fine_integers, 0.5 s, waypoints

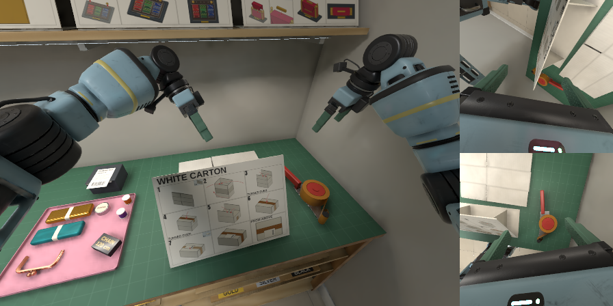R 597 -344 368, 27 15 -95, 51 -86 1, 110. L 547 41 365, -37 -48 -79, 85 16 -50, 110. Base. Camera 136 -5 624, 78 -5 -62, -6 -100 0
59671,-34360,36789,-29218,-7980,-4687,11000,54674,4079,36475,-17541,-23841,10055,11000,0,0,0

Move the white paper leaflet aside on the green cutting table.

59672,-34402,36792,-29218,-7977,-4689,11000,54350,3384,33871,-17540,-23843,10053,8083,0,0,0
